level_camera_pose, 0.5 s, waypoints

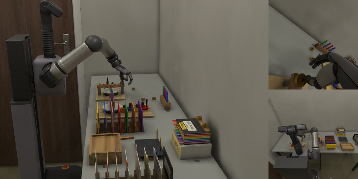R -59 563 1915, 0 100 0, 91 0 -41, 25, tips 9 26 102, 20 63 105, 5 64 106, -8 34 55. Base. Camera 655, 0 30 95, 100 1 0
R485641729500600500591500459025t500500500i500500500m500500500r500500500 B500500500

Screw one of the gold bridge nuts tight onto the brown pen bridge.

R484641735500600500591500460041t505484503
